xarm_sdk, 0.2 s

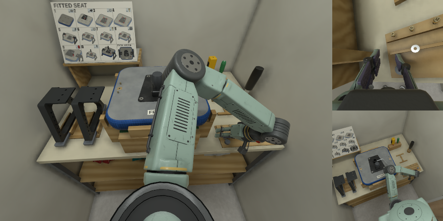R 585 -311 757, 50 28 -82, -16 -90 -40, 40. Base. Head -4 47. Camera 235 -5 1329, 68 -5 -73, -7 -100 0
arm.set_servo_cartesian([585.3, -311.3, 756.7, -154.0, -23.8, -21.3])
arm.set_gripper_position(282)
base.move(0.0, 0.0, 0.0)
head.move(-4.0, 47.0)

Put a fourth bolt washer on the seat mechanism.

arm.set_servo_cartesian([583.2, -299.1, 754.7, -153.7, -23.6, -21.1])
base.move(0.0, -0.1, 0.0)
